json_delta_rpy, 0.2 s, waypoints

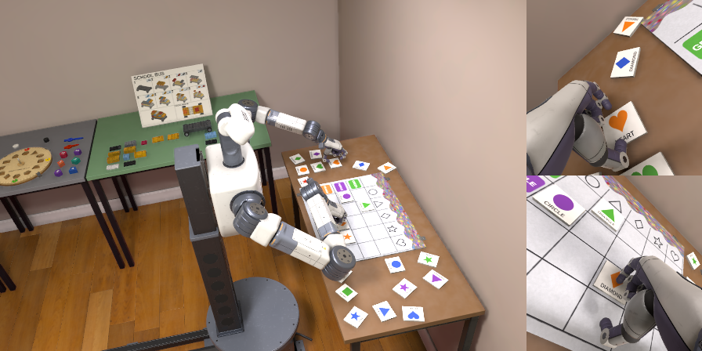R 407 -18 27, -12 0 -99, 99 0 -12, 39, tips 15 10 115, 15 85 116, 6 43 74, -10 40 66, -22 39 60. L 539 403 16, -1 0 -100, -100 -2 1, 32, tips 15 -14 112, 15 -79 111, 6 -43 71, -10 -40 63, -21 -40 57. Base. Camera 47 -1416 1474, 6 78 -63, 98 -16 -11

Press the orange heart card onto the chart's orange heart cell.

{"right": {"position": {"x": 0.3, "y": 0.2, "z": 0.9}, "rotation": {"roll": 0.0, "pitch": 0.1, "yaw": 0.0}, "grip": 0.40, "thumb": {"thumb_x": 0.2, "thumb_y": 0.4, "thumb_z": -0.4}, "index": {"index_x": 0.0, "index_y": -1.0, "index_z": 0.0}, "middle": {"middle_x": 0.0, "middle_y": 0.0, "middle_z": 0.1}, "ring": {"ring_x": 0.0, "ring_y": -0.1, "ring_z": 0.0}, "little": {"little_x": 0.5, "little_y": 0.1, "little_z": -0.9}}, "left": {"position": {"x": -0.2, "y": 0.1, "z": 0.2}, "rotation": {"roll": 0.0, "pitch": 0.7, "yaw": 0.1}, "grip": 0.33, "thumb": {"thumb_x": 0.0, "thumb_y": 0.0, "thumb_z": -3.0}, "index": {"index_x": 0.0, "index_y": 0.0, "index_z": -2.0}, "middle": {"middle_x": 0.0, "middle_y": 0.0, "middle_z": 3.0}, "ring": {"ring_x": 0.0, "ring_y": 0.0, "ring_z": 3.0}, "little": {"little_x": 0.0, "little_y": 1.0, "little_z": 3.0}}, "base": {"forward": -0.6, "left": 0.0, "turn_left": 0.0}}
